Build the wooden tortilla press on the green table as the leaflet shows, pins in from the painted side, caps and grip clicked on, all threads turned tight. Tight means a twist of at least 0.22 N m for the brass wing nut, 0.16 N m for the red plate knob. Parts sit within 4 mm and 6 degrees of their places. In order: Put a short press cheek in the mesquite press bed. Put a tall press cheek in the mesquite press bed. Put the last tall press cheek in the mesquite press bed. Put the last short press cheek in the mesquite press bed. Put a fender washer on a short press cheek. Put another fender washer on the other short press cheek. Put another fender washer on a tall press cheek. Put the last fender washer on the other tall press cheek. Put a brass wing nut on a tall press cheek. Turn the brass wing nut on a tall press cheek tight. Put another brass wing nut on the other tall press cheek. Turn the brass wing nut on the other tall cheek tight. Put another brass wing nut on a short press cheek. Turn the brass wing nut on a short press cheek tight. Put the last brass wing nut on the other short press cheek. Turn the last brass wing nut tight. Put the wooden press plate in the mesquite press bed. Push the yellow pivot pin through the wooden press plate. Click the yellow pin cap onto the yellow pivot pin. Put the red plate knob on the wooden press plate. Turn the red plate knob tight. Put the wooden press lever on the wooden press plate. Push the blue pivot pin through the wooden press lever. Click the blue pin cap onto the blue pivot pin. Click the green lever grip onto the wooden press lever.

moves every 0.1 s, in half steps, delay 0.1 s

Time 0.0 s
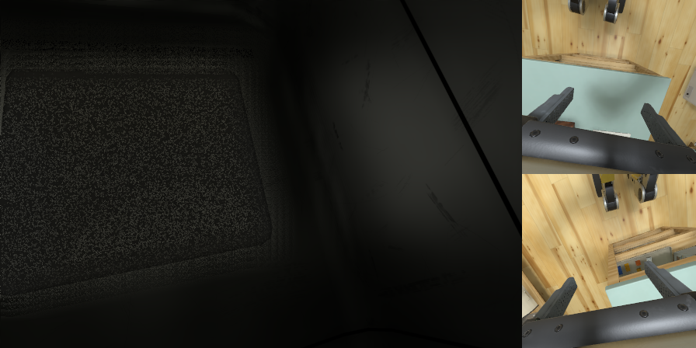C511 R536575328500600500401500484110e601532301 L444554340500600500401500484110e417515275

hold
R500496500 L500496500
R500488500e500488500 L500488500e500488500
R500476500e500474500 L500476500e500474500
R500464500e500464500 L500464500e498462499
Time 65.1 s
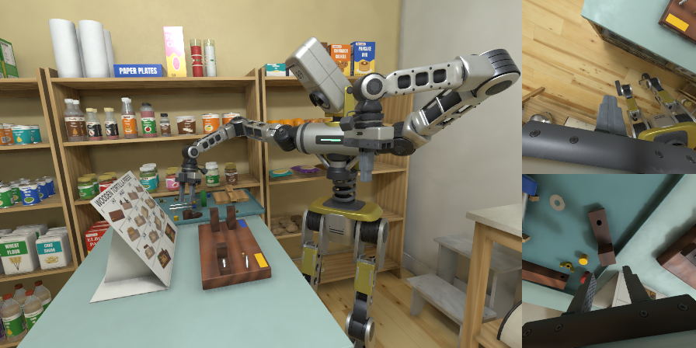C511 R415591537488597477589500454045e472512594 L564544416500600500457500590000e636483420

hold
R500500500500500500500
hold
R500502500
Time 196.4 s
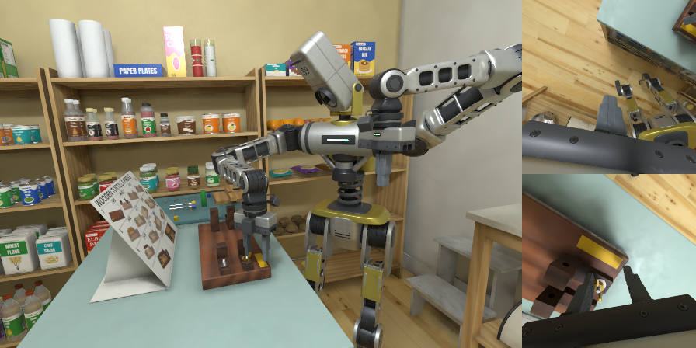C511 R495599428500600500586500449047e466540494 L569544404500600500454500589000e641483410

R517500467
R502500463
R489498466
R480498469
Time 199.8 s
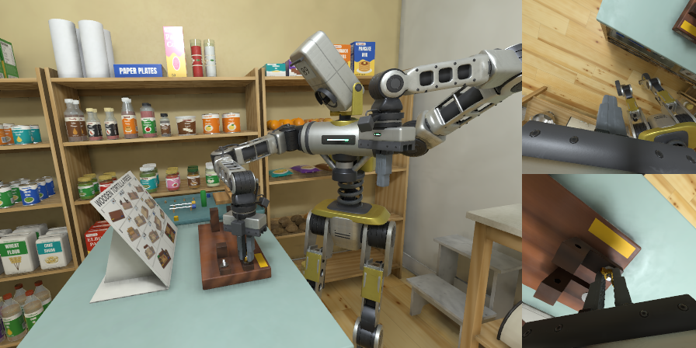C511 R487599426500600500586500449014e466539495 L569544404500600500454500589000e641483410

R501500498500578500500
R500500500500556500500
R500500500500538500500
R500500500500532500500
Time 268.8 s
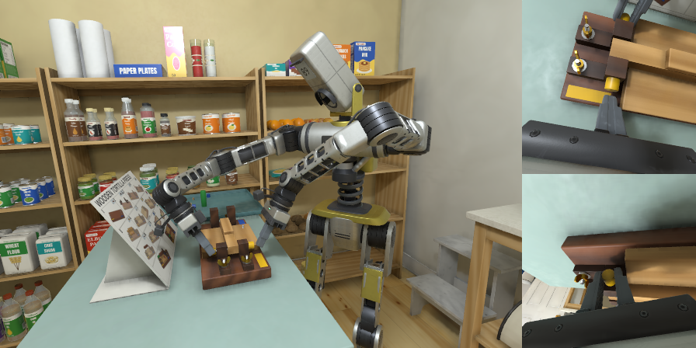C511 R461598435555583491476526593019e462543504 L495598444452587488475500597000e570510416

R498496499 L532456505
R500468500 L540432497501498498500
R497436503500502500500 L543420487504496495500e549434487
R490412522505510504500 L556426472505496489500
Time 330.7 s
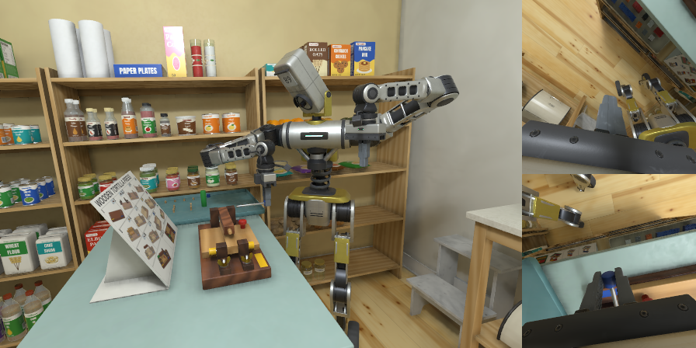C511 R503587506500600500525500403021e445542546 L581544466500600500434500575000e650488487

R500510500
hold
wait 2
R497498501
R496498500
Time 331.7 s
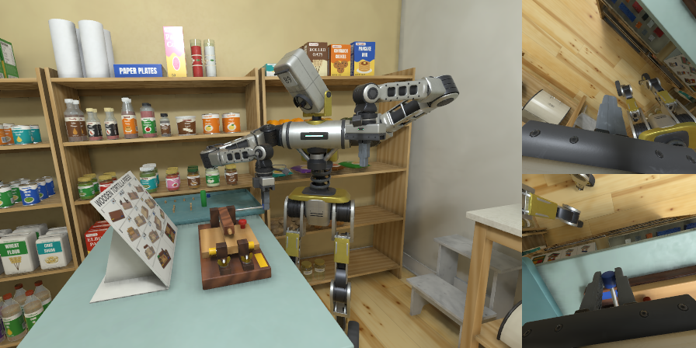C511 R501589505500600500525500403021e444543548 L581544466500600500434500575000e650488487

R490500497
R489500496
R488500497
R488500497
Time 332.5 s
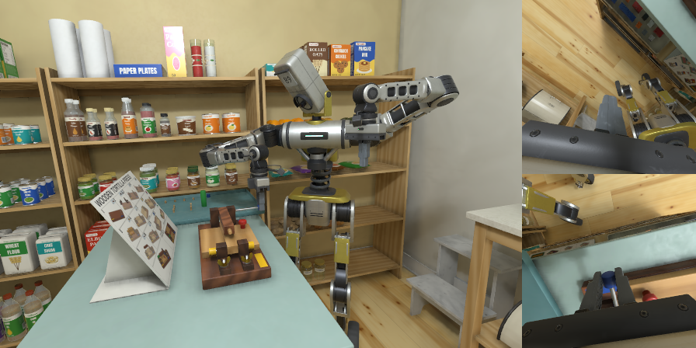C511 R496589504500600500525500403021e443542551 L581544466500600500434500575000e650488487

R488500497
R489500498
R490500497
R489500496
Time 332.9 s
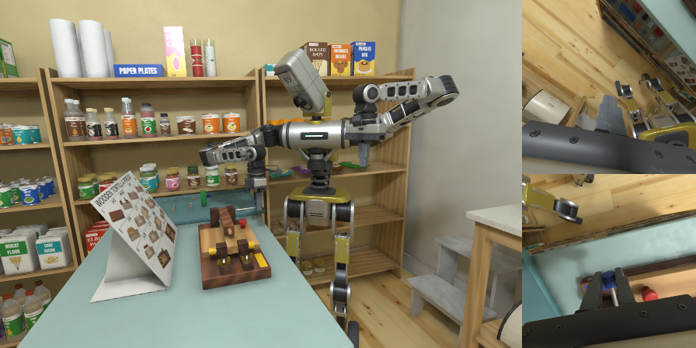C511 R494589503500600500525500403021e442542553 L581544466500600500434500575000e650488487

R489500496
R488500497
R488500497
R488500497
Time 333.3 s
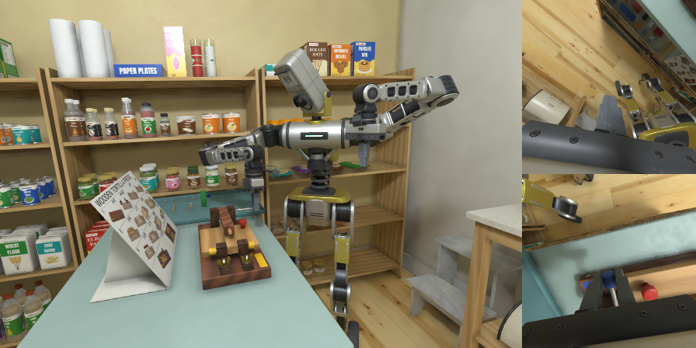C511 R491589503500600500525500403021e441541554 L581544466500600500434500575000e650488487

R490498497
R490498497
R489500496
R488500497
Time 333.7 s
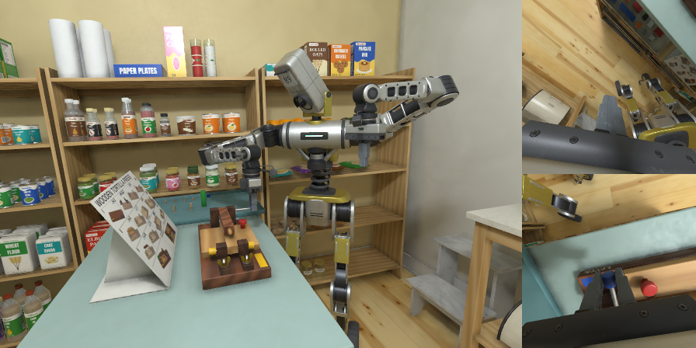C511 R489589502500600500525500403021e441541555 L581544466500600500434500575000e650488487

R488500497
R488500497
R490500497
R490500497
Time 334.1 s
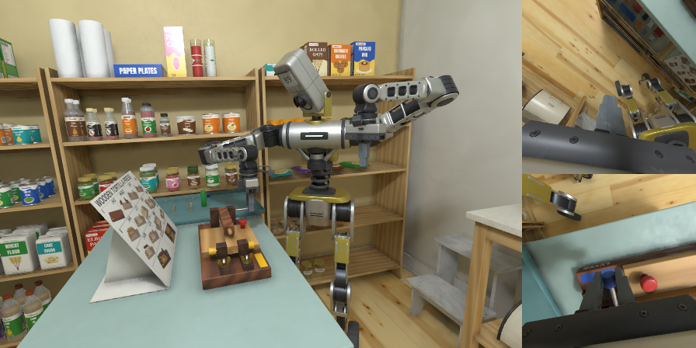C511 R487589501500600500525500403021e440541556 L581544466500600500434500575000e650488487

R489500496
R488500497
R488500497
R489500498
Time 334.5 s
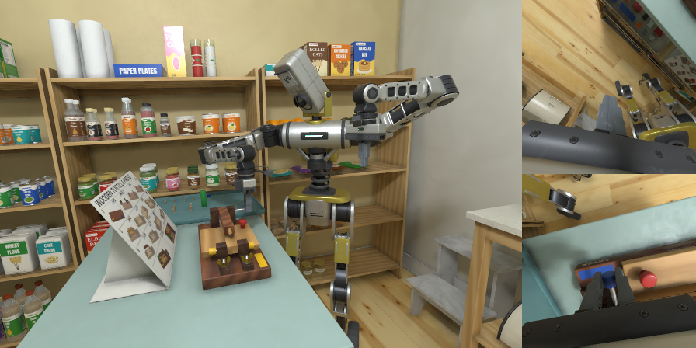C511 R484589501500600500525500403021e440540557 L581544466500600500434500575000e650488487

R490500497
R489500496
R488498497
R488498497
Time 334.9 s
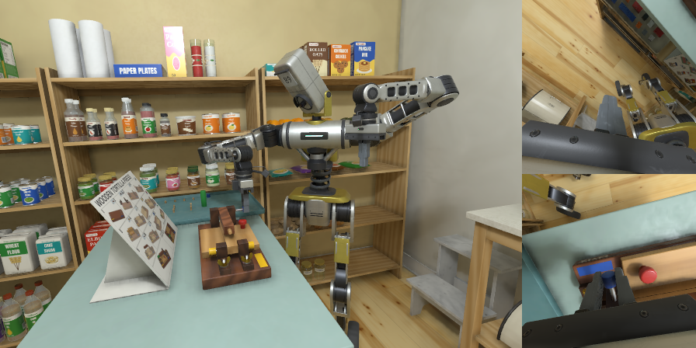C511 R482589500500600500525500403021e439540558 L581544466500600500434500575000e650488487

R490500497
R490500497
R488500497
R488500497
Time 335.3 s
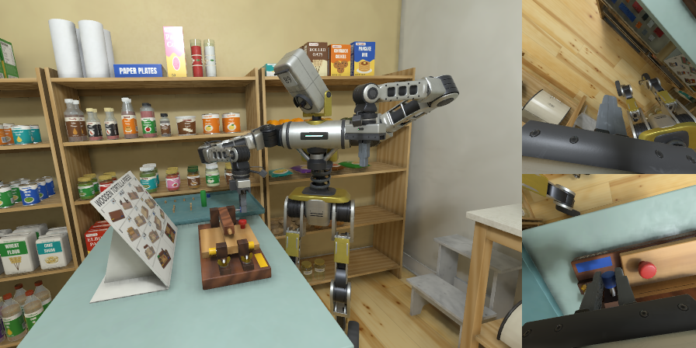C511 R480589499500600500525500403021e439540559 L581544466500600500434500575000e650488487

R488500497
R490500497
R490500497
R488500497
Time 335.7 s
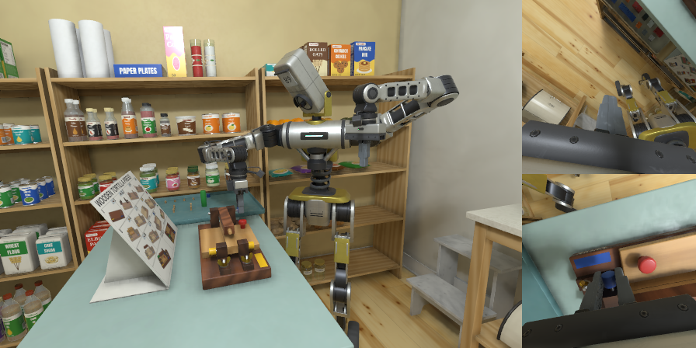C511 R477589499500600500525500403021e439539560 L581544466500600500434500575000e650488487

R488498497
R490498497
R494500499
hold
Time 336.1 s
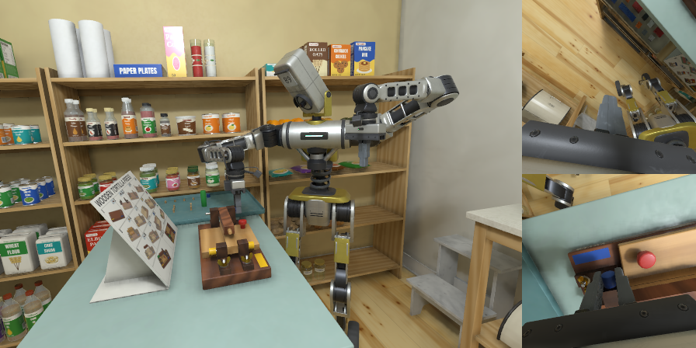C511 R475589498500600500525500403021e439539560 L581544466500600500434500575000e650488487

R498500499
hold
R498500499500500500514
hold
hold
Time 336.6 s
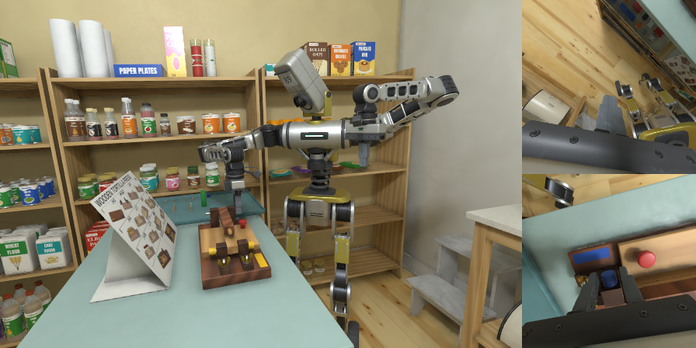C511 R475589498500600500525500403035e439539561 L581544466500600500434500575000e650488487

hold
R500494500
R500468500
R500440500
R502434501
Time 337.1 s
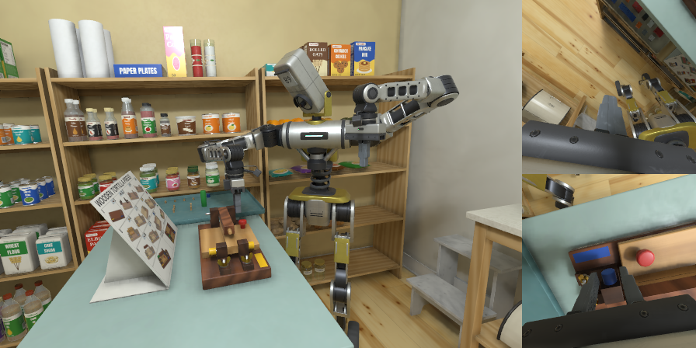C511 R475586498500600500525500403035e438538560 L581544466500600500434500575000e650488487

R502446501e499472490
R500470500e500480493
Re500496500
hold
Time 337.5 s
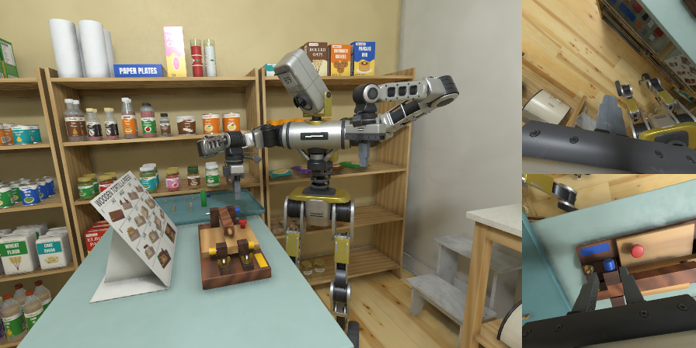C511 R475575498500600500525500403035e438533559 L581544466500600500434500575000e650488487

hold
hold
hold
hold
hold
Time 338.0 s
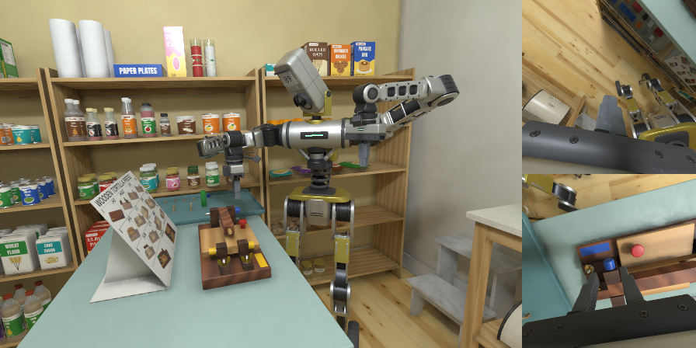C511 R475575498500600500525500403035e438534559 L581544466500600500434500575000e650487487

hold
B500500503
B500500513
R501500498 B500500526
L503500499 B500500540
B500500552
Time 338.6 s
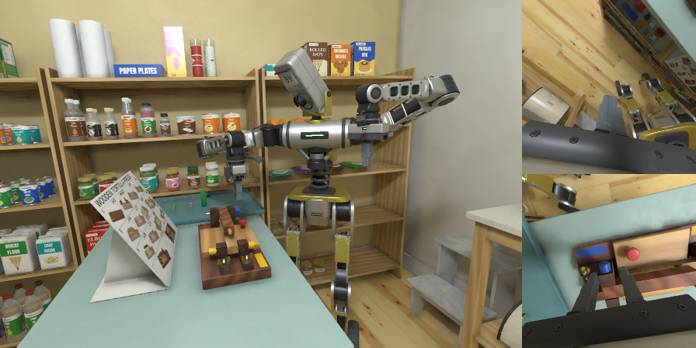C511 R477575495500600500529500404035e439534554 L584544466500600500431500572000e653487490

R501500498 B500500562
L502500501 B500500569
B500500573
B500500576
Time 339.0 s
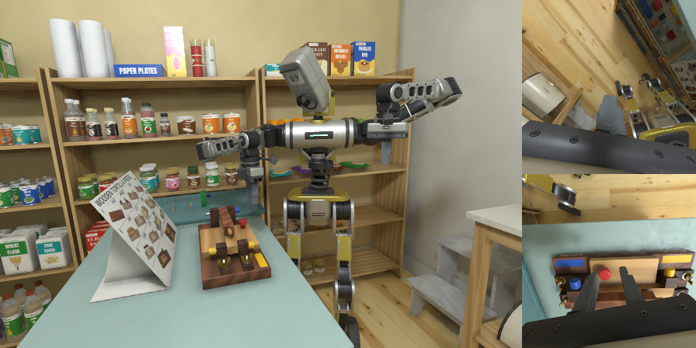C511 R493575480500600500545500411035e444534532 L603544471500600500419500559000e666487507

B500500575
B500500572
B500500566
R500500500 B500500558
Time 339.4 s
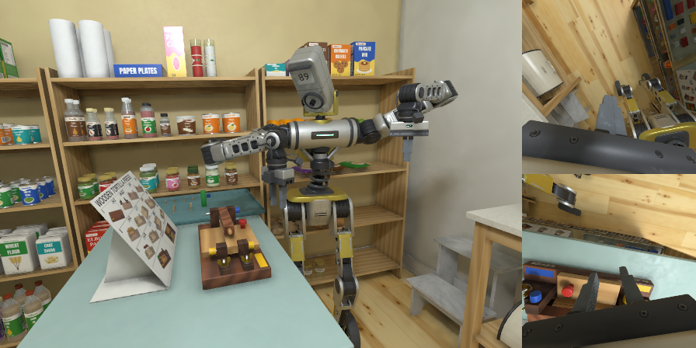C511 R515575466500600500564500423035e456534506 L624544482500600500408500540000e678488531

B500500548
B500500536
R498500501 B500500522
L497500499 B501500508
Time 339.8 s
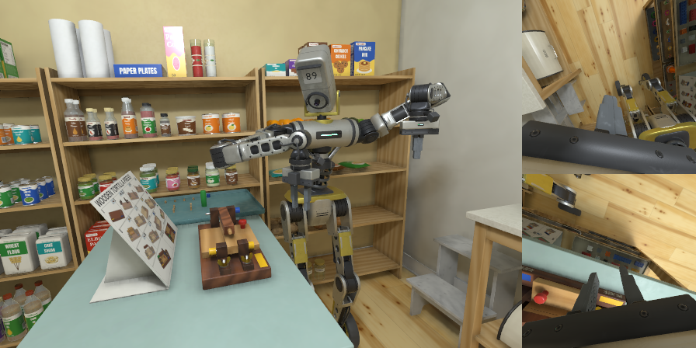C511 R531575460500600500575500433035e467534490 L637544492500600500403500526000e683488548

R496500502 L496500497 B509500501
B522500499
R500502496 B536500500
B548500500
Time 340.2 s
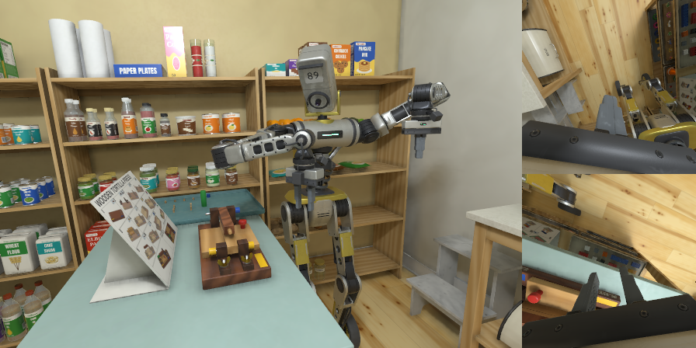C511 R533575457500600500575500434035e468534486 L638543489500600499403500524000e684487545

B557500500
B561500500
B560500500
B556500500
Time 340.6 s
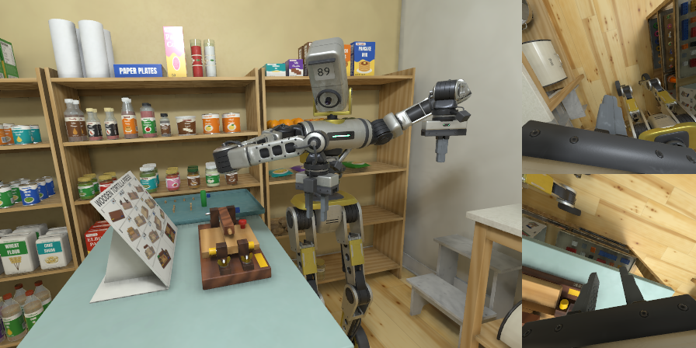C511 R539575434500600500575500434035e474534464 L644544466500600500403500524000e690487523

B548500500
B537500500
B523500500
B508500499
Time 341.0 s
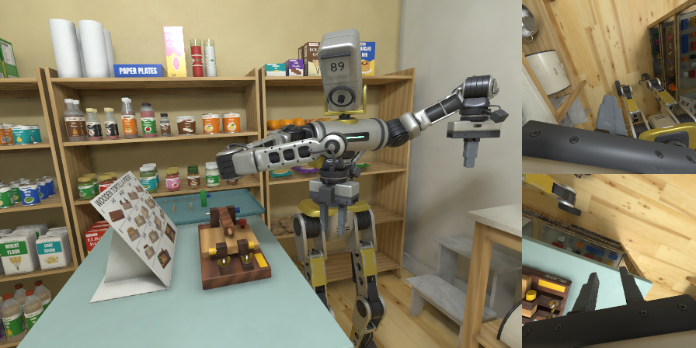C511 R544576413500600500575500434035e479534443 L650544445500600500403500524000e695487502

B500500494
B498500486
B500500476
B500500467
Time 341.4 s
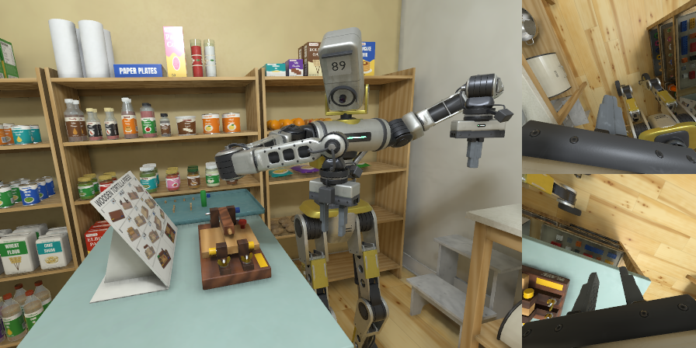C511 R542575412500600500574500433035e478534443 L649544443500600500404500526000e695487498

B501500457
R498500501 B501500449
R498500501 L497500499 B501500442
B500500435
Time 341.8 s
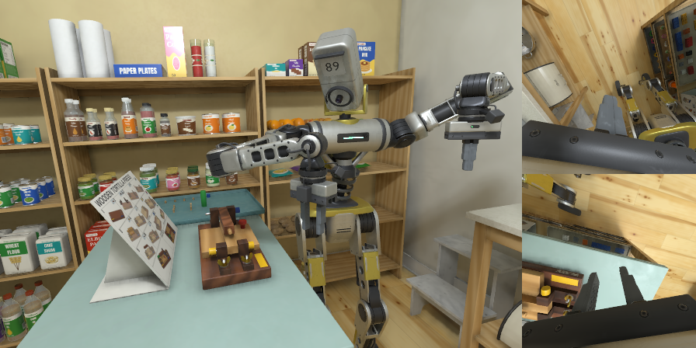C511 R529575417500600500566500424035e469534456 L638544435500600500407500538000e691487484

R498500501 B500500429
B500500425
B500500422
B500500419
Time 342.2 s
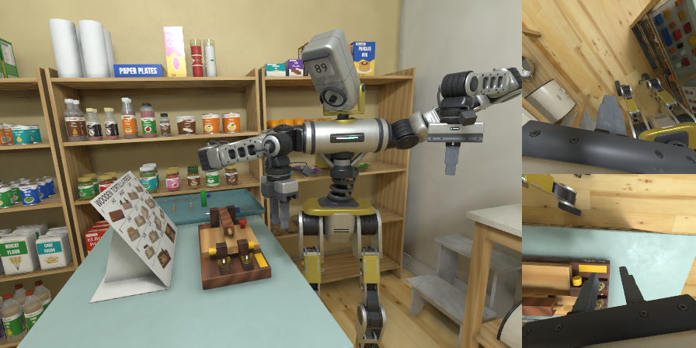C511 R508575430500600500549500413035e458534480 L619544424500600500417500556000e680487462

B500500417
B500500417
B500500419
L500500500 B500500421
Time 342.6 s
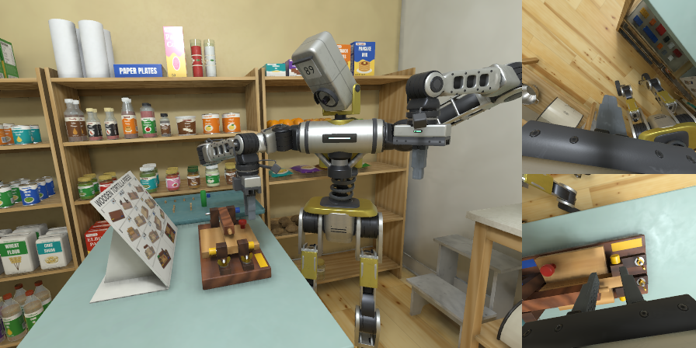C511 R487575449500600500526500403035e451534510 L593544417500600500433500574000e662487439

B500500424
B500500429
B500500434
B500500441
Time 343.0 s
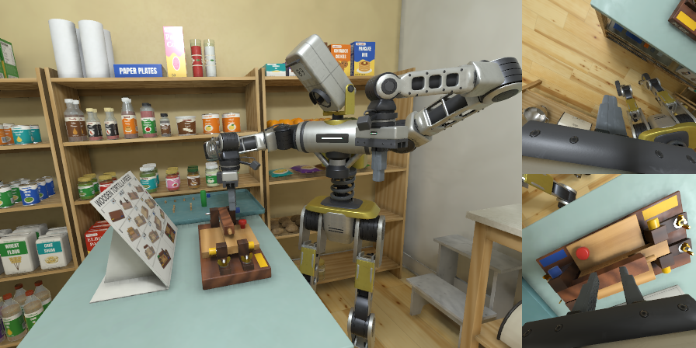C511 R473575472500600500504500400035e451534539 L569544417500600500452500587000e641487422

B500500448
B500500456
L502500498 B500500465
R500500498 B500500475
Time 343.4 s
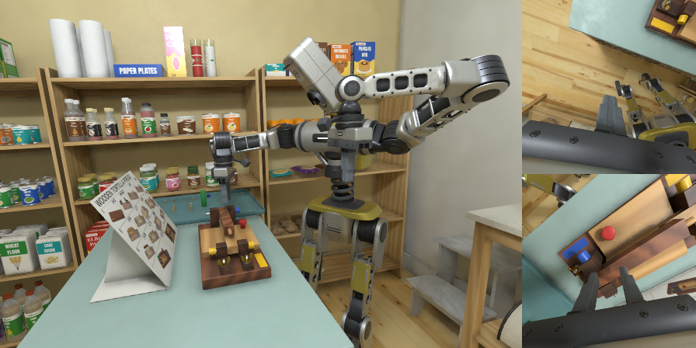C511 R466575489500600500488500401035e455534559 L552544419500600500466500594000e624487413

B500500484
R502500498 L502500500
hold
hold
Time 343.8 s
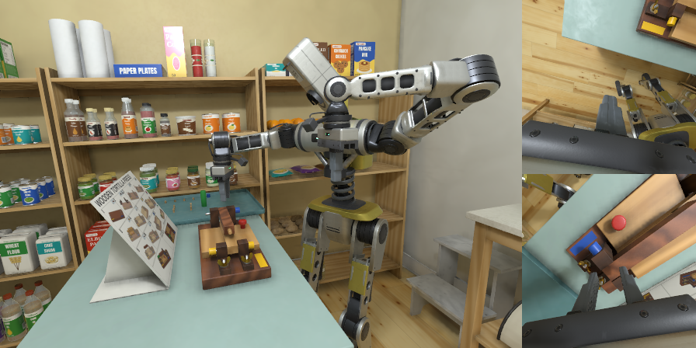C511 R464575495500600500482500402035e457534566 L547544421500600500471500596000e618487411

hold
hold
R489500533506482505500
R477500566511464511500
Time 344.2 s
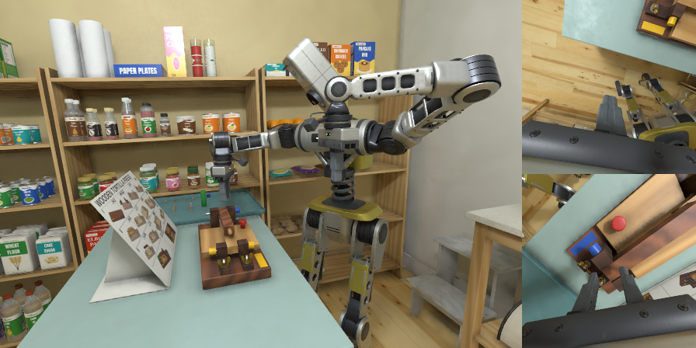C511 R465575495500600500484500401035e457534565 L547544421500600500471500596000e619487411

R466500597517448514500
R460500615521438514500
R458498622525436513500
R458498624529434511500
